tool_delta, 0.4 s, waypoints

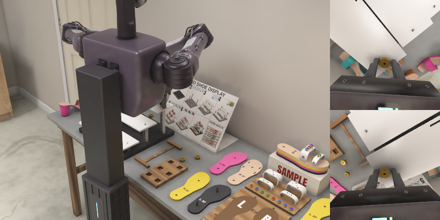R -6 906 1743, 0 100 0, -35 0 94, 35. L -229 906 1973, 1 100 0, -100 1 5, 35. Base. Camera 1106, 0 48 88, 100 -1 0

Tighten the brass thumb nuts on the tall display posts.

R500500500500500500479 L499501499500500500479 B500500500
